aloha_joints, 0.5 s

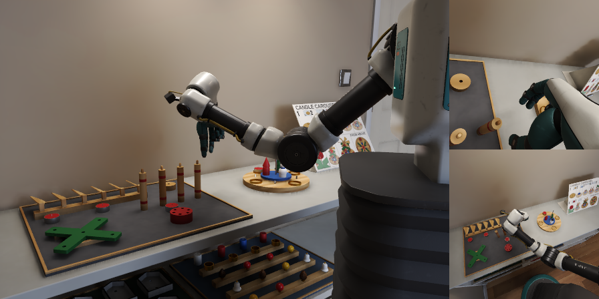R joints 40 7 77 -32 -105 67, 541 -389 977, 1 0 -100, 12 -99 0, 52, tips 15 14 124, 24 80 125, 6 81 125, -10 40 66, -21 40 59. Torso joints 377. Base. Camera 192 657 1205, 26 -94 -20, -96 -27 0
[0.697, 0.129, 1.352, -0.558, -1.839, 1.171, 0.54, 0.015, 0.014, 0.124, 0.024, 0.080, 0.125, 0.006, 0.081, 0.125, -0.010, 0.040, 0.066, -0.021, 0.040, 0.059, 0.377, 0.000, 0.000, 0.000]

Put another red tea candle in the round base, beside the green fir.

[0.818, -0.130, 1.123, -0.758, -1.784, 1.269, 0.54, 0.015, 0.014, 0.124, 0.024, 0.080, 0.125, 0.006, 0.081, 0.125, -0.010, 0.040, 0.066, -0.021, 0.040, 0.059, 0.377, 0.000, 0.000, 0.000]
